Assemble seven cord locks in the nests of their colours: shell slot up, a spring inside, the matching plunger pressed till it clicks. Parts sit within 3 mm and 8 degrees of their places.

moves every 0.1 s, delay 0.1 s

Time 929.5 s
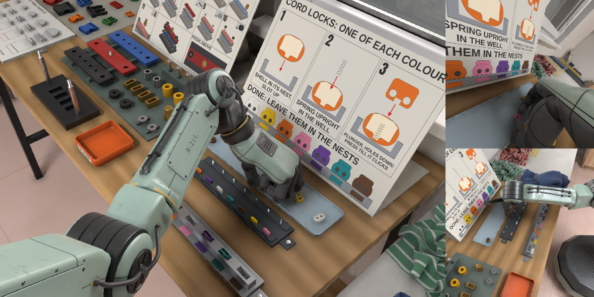C544 R523680402500600500592500460002t522540629i524569631m508552583r487549573e462629331

R503492502500496500500
R506495505500490500500
R507501506500489500500
R504507503500493500500
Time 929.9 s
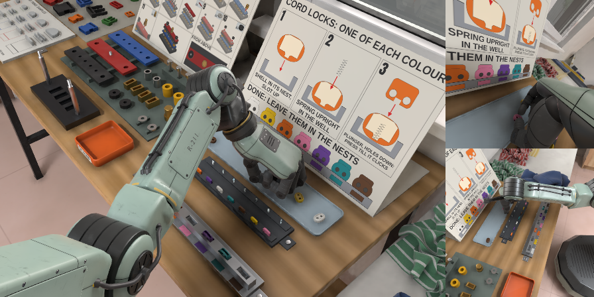C544 R525678403500600500594500467001t522540629i524568631m508552583r487549573e462630330

R501508501
hold
R500502500
hold
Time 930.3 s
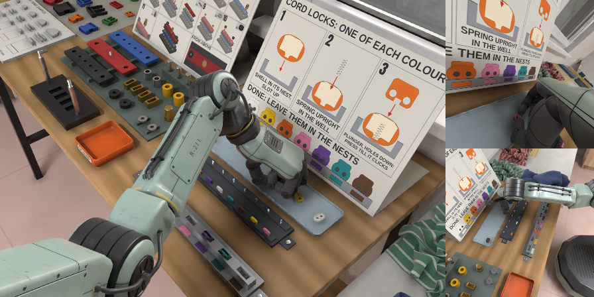C544 R526680404500600500596500473001t522540629i524568631m508552583r487549573e462630329

hold
R500500500
hold
hold
hold
